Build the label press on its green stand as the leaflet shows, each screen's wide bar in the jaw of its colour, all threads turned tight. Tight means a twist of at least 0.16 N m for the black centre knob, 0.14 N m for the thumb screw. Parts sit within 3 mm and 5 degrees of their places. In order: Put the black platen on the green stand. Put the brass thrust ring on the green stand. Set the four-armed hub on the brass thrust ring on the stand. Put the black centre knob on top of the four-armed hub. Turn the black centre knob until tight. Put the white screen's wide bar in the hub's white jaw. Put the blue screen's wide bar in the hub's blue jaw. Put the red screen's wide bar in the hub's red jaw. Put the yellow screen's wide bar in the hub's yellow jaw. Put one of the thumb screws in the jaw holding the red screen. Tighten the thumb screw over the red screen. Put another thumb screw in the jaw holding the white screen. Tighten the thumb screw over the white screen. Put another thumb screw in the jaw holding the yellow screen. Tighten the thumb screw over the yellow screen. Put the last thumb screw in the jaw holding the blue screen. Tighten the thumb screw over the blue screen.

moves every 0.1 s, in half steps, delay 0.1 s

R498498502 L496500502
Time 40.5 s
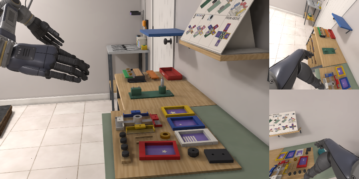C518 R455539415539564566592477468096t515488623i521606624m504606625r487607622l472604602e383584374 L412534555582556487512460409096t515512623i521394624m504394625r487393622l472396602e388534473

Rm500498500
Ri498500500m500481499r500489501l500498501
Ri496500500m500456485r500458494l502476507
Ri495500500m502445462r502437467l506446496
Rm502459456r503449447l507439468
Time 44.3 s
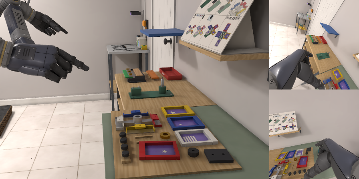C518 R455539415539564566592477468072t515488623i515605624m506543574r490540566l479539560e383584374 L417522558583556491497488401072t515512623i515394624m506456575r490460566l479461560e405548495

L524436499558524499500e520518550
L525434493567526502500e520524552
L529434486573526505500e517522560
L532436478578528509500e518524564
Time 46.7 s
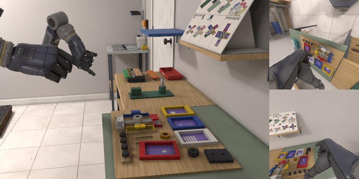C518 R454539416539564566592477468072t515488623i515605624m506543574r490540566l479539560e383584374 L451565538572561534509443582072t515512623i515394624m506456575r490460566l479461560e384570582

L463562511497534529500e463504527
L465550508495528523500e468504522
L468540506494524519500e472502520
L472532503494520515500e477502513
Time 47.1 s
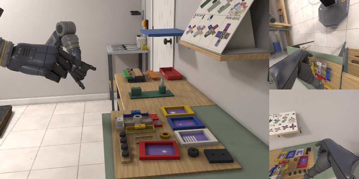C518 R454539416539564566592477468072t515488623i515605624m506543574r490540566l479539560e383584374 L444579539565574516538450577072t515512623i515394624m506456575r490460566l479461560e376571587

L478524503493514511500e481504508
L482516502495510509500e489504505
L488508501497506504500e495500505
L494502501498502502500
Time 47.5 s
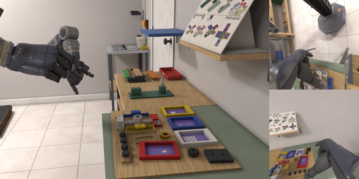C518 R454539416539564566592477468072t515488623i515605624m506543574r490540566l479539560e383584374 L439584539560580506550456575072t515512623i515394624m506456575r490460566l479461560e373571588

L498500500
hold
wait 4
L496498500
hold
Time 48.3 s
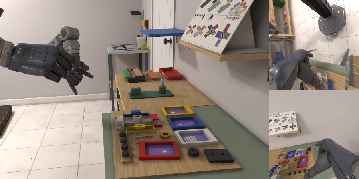C518 R455539416539564566592477468072t515488623i515605624m506543574r490540566l479539560e383584374 L439584539560580506551457575072t515512623i515394624m506456575r490460566l479461560e373571589

hold
R501504508496500498500
R506512517493498495500t500504501i500496501 Lt500496501i500504501
R516524530487496492500t500505501 Lt500488502i500511502
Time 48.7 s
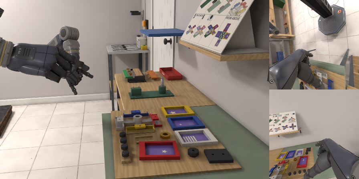C518 R455540417540565565592476468072t515488623i515605624m506543574r490540566l479539560e383585375 L439584539560580506550457575072t515512623i515395624m506456575r490460566l479461560e373571589

R523536543480496488500i500495501 Li500511501
R529546557476496485500t500506502i500493502 Lt500487500i500513500
R532552565472494483500t500520503i500480503m500500498r500500497l500500498 Lt500491500i500511500
R532552567472494483500t500507501i500493501m501500500r500500499l500499500 Lt500491499i500511500
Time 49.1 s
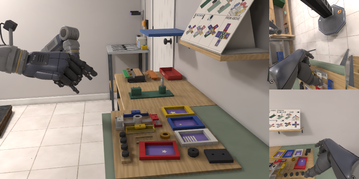C518 R461549427544571556590463476060t515495625i516597626m506543574r490540566l479539559e383592382 L439584539560580506550457575049t515497625i516410625m506456575r490460566l479461560e373571589

R532552565472494483500t500518501i500483501m500500498r500500498l500500498 Lt500496500i500506500
R532552563472496483500t501529498i502472497m500500497r500500497l500500497e496522531 Lt500496500i500504500
R532552563472496483500t500490498i500511498m500500501r500500501l500500501 Lt500496500
R532552563472494483500l500500502
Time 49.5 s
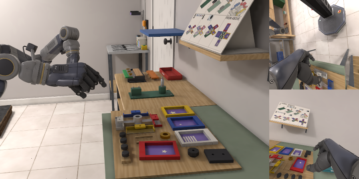C518 R469560440551575542585448490020t515522626i517570627m506544571r490540563l479539557e382597389 L439584539560580506550457575038t515491625i516418625m506456575r490460566l479461560e373571589

R534554562474494483500m500500503r500500502l500500502 Li500504500
R534554564472494483500r500500501l500500501 Lt501487499i501515498m500500497r500500498l500499498
R534554564472494483500 Lt500496500i500505500m500500499r500500499l501500500
R529548559476494483500 Lt499502500i499495500
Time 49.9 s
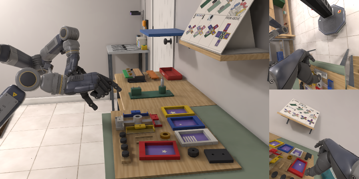C518 R477572454558576528578438506059t515496624i515597625m506543574r490540566l478539559e383600396 L439584539560580506550457575025t516482624i516428625m506456573r490460565l478461559e373571589

R524542547478496487500e508504519 Lt499506500r500500501l500500501
R516528532485498490500 Lm500500501
R511518521491498493500
hold
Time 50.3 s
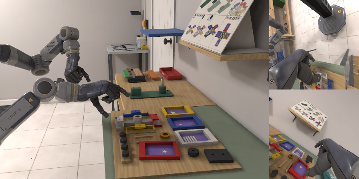C518 R482580463564574519572433518059t515496624i515597625m506543574r490540566l478539559e384601400 L439584539560580506550457575034t515487624i515420625m506457574r490460566l479461560e373571589

hold
R498498498
hold
hold
B505500500
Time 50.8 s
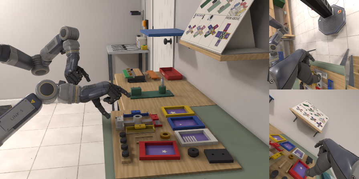C518 R483581464565574519571432519059t515496624i515597625m506543574r490540566l478539559e384602400 L439584539560580506550457575034t515487624i515420625m506457574r490460566l478461560e373571589

B513500501
B523501501
B531502502
B539502502
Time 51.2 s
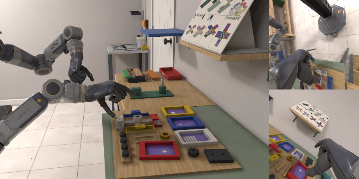C518 R491581465565574519571432519059t515496624i515597625m506543574r490540566l478539559e393601401 L447584541560580506550457575034t515487624i515420625m506457574r490460566l478461560e381571590

B545502503
B550502503
B553502503
B555502503
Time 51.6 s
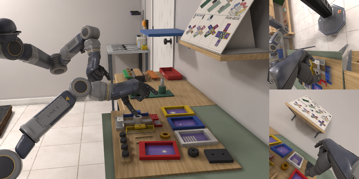C518 R513581470565574519571432519059t515496624i515597625m506543574r490540566l478539559e415601405 L468584545560580507550457575034t515487624i515420625m506457574r490460566l478461560e401571594

B556502503
B555502503
B552502502
B547502502
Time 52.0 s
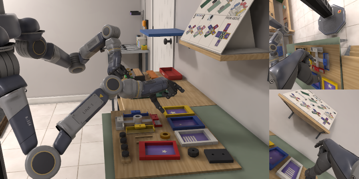C518 R537581476564574520571433520059t515496624i515597625m506543574r490540566l478539559e439602410 L491584550560580507549457576034t515487624i515420625m506457574r490460566l478461560e423571598

B541501502
B534501502
B526501502
B518501501
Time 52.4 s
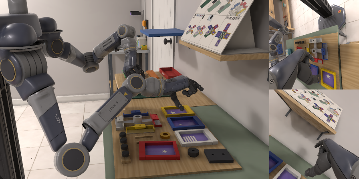C518 R552581479564574520571433520059t515496624i515597625m506543574r490540566l478539559e454602413 L506584553560580507549457576034t515487624i515420625m506457574r490460566l478461560e438571601

B509500501
hold
hold
hold
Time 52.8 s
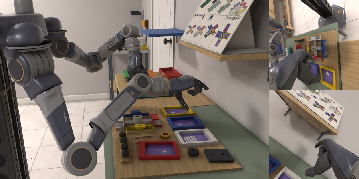C518 R553581480564574521571432520059t515496624i515597625m506543574r490540566l478539559e457602413 L508584554560580508548457576034t515487624i515420625m506457574r490460566l478461560e440571601

hold
hold
hold
hold
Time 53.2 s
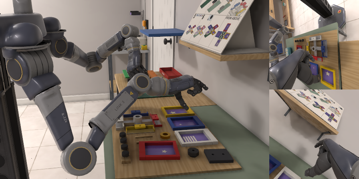C518 R554581480564574521571433520059t515496624i515597625m506543574r490540566l478539559e457601413 L508584554560580507548457576034t515487624i515420625m506457574r490460566l478461560e440571601

hold
R499498494498498500500
R505496487494494499500
R511494476488488497500
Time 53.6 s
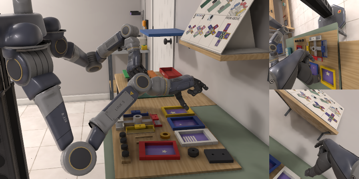C518 R554581479564574520570433523059t515496624i515597625m506543574r490540566l478539559e457601411 L508584554560580507548457576034t515487624i515420625m506457574r490460566l478461560e440571601

R514490466482482498500
R517488460478478499500
R519490455475476497500
R519494455473474497500
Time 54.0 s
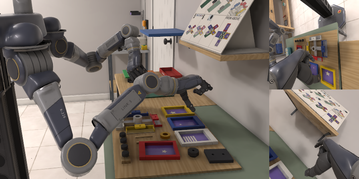C518 R559579471563576518564437544059t515496624i515597625m506543574r490540566l478539559e461590398 L508584554560580507548457576034t515487624i515420625m506457574r490460566l478461560e440571601

R519498457475474497500
R515508462476476499500
R512520468476476499500e512410446
R509532477475476497500e511414458
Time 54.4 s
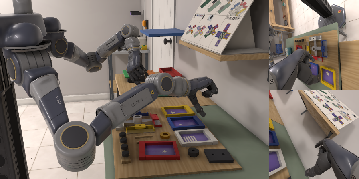C518 R562581462561578514552447567059t515496624i515597625m506543574r490540566l478539559e464571383 L508584554560580508548457576034t515487624i515420625m506457574r490460566l478461560e440571601

R508540481475476497500e513424472
R506546481473474497500e515446488
R506548483473474497500e514472500
R505548487473474497500
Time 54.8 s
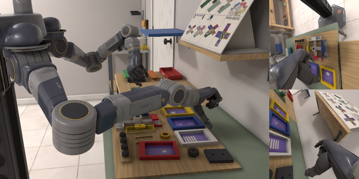C518 R565591457560579510537461584059t515496624i515597625m506543574r490540566l478539559e466559379 L508584554560580508548457576034t515487624i515420625m506457574r490460566l478461560e440571601

R505548487473474497500
R504548485473474497500
R504548485473474497500
R504548485473474497500e519512520
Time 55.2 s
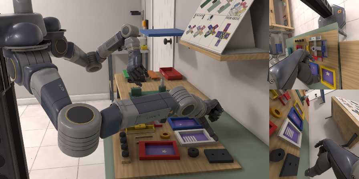C518 R566602454560579506519478596059t515496624i515597625m506543574r490540566l478539559e468565383 L508584554560580508548457576034t515487624i515420625m506457574r490460566l478461560e440571601

R504548485473474497500e521506520
R505542487475478497500
R505536489479480496500
R503526492486486498500
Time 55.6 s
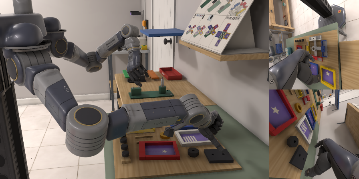C518 R568612451561579503502495600059t515496624i515597625m506543574r490540566l478539559e471566387 L508584554560580508548457576034t515487624i515420625m506457574r490460566l478461560e440571601

R499516494490492499500
hold
R498500498
R498498500500500500500
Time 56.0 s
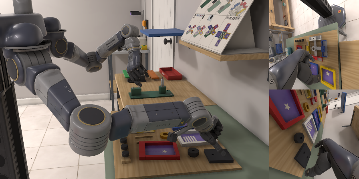C518 R568614450562579501498500600059t515496624i515597625m506543574r490540566l478539559e472566387 L508584554560580508548457576034t515487624i515420625m506457574r490460566l478461560e440571601

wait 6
R498504500
R498512500
R500522500
R500530502
